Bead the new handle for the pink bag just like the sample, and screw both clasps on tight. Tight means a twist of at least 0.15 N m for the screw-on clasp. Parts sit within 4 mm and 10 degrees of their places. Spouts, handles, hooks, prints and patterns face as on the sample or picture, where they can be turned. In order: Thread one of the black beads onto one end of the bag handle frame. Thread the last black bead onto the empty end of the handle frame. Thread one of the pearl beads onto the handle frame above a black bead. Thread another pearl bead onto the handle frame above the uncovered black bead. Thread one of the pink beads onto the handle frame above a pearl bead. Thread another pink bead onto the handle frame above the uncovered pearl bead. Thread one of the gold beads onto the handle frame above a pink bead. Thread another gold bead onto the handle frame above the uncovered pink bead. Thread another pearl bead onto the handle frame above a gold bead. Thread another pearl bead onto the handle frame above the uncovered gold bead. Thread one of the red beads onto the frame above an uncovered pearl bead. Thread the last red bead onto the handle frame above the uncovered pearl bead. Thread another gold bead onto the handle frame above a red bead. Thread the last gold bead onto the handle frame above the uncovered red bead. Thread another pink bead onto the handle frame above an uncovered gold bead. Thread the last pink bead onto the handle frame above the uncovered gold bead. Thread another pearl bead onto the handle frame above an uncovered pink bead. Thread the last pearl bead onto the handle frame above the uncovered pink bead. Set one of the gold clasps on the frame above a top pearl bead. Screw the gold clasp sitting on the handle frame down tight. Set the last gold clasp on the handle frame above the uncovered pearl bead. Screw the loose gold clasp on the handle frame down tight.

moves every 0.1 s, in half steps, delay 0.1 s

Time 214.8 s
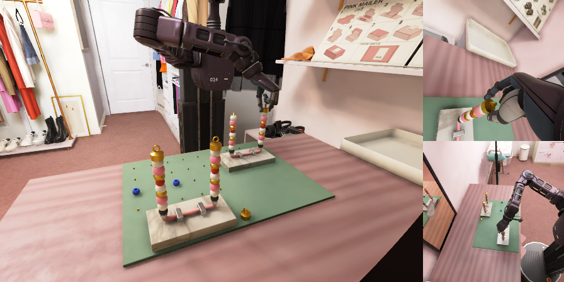C524 R546544413500600500596500472007t504525605i523551606m506538563r492535556l483533550e458487413

Rt510507498i494492497
Rt510508498i494491497
hold
Rt506510497
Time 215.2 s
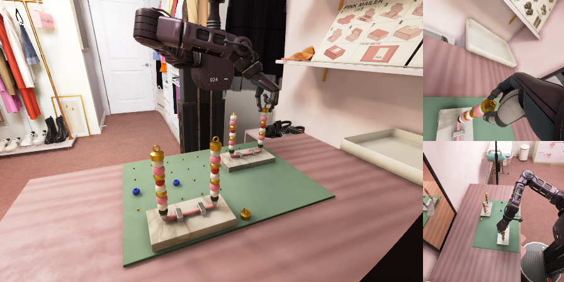C524 R546544413500600500596500472011t511522605i515553606m506538563r492535556l483533550e458487413

Rt502497499i498502500
Rt502495500i499505500
Rt500495500i499505500
R501500503t495497500i505503500
